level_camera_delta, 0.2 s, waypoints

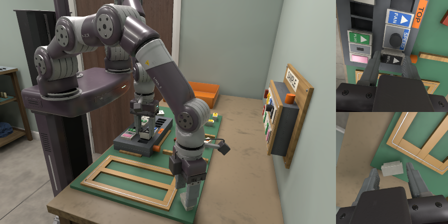R 58 419 438, -1 100 0, -36 0 93, 55. L -76 393 720, 0 100 1, 95 0 -32, 44. Base. Camera 481, 1 40 92, 100 -3 0

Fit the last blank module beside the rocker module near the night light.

R499512500500500500500 L499512500500500500490 B500500500
